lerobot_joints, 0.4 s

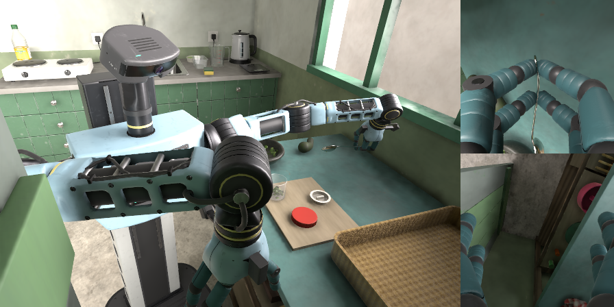R joints 124 10 -103 65 123 -99 -36, 499 -28 238, 0 0 -100, 0 100 0, 112, tips 19 -66 131, 19 66 131, -19 66 131, -19 -66 131. L joints -34 93 45 40 56 -102 96, 205 806 113, -37 23 -90, 78 -45 -44, 0, tips 18 6 131, 19 -7 130, -19 -7 130, -19 6 131. Torso joints 542. Base. Camera 703 -190 633, -70 51 -50, 58 82 2
{"right_j1.pos": 124.0, "right_j2.pos": 10.1, "right_j3.pos": -102.8, "right_j4.pos": 65.2, "right_j5.pos": 122.8, "right_j6.pos": -98.7, "right_j7.pos": -36.2, "right_grip.pos": 100, "right_thumb_x.pos": 18.6, "right_thumb_y.pos": -65.8, "right_thumb_z.pos": 131.2, "right_index_x.pos": 18.6, "right_index_y.pos": 65.7, "right_index_z.pos": 131.2, "right_middle_x.pos": -18.6, "right_middle_y.pos": 65.7, "right_middle_z.pos": 131.2, "right_ring_x.pos": -18.6, "right_ring_y.pos": -65.7, "right_ring_z.pos": 131.2, "left_j1.pos": -33.6, "left_j2.pos": 92.9, "left_j3.pos": 45.5, "left_j4.pos": 40.3, "left_j5.pos": 56.4, "left_j6.pos": -102.3, "left_j7.pos": 96.0, "left_grip.pos": 0, "left_thumb_x.pos": 18.1, "left_thumb_y.pos": 5.9, "left_thumb_z.pos": 130.6, "left_index_x.pos": 18.6, "left_index_y.pos": -6.7, "left_index_z.pos": 130.0, "left_middle_x.pos": -18.6, "left_middle_y.pos": -7.2, "left_middle_z.pos": 130.2, "left_ring_x.pos": -18.6, "left_ring_y.pos": 5.6, "left_ring_z.pos": 130.6, "t1.pos": 541.7, "forward.pos": 0.0, "left.pos": 0.0, "turn_left.pos": 0.0}

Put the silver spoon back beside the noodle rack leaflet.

{"right_j1.pos": 124.0, "right_j2.pos": 10.1, "right_j3.pos": -102.8, "right_j4.pos": 65.1, "right_j5.pos": 122.9, "right_j6.pos": -98.7, "right_j7.pos": -36.2, "right_grip.pos": 100, "right_thumb_x.pos": 18.6, "right_thumb_y.pos": -65.8, "right_thumb_z.pos": 131.2, "right_index_x.pos": 18.6, "right_index_y.pos": 65.7, "right_index_z.pos": 131.2, "right_middle_x.pos": -18.6, "right_middle_y.pos": 65.7, "right_middle_z.pos": 131.2, "right_ring_x.pos": -18.6, "right_ring_y.pos": -65.7, "right_ring_z.pos": 131.2, "left_j1.pos": -40.7, "left_j2.pos": 90.0, "left_j3.pos": 37.0, "left_j4.pos": 41.8, "left_j5.pos": 67.0, "left_j6.pos": -91.9, "left_j7.pos": 101.6, "left_grip.pos": 0, "left_thumb_x.pos": 17.6, "left_thumb_y.pos": -10.2, "left_thumb_z.pos": 121.8, "left_index_x.pos": 19.6, "left_index_y.pos": 19.1, "left_index_z.pos": 113.2, "left_middle_x.pos": -17.6, "left_middle_y.pos": 18.6, "left_middle_z.pos": 113.3, "left_ring_x.pos": -17.6, "left_ring_y.pos": -20.6, "left_ring_z.pos": 114.4, "t1.pos": 541.8, "forward.pos": 0.1, "left.pos": 0.0, "turn_left.pos": 0.0}
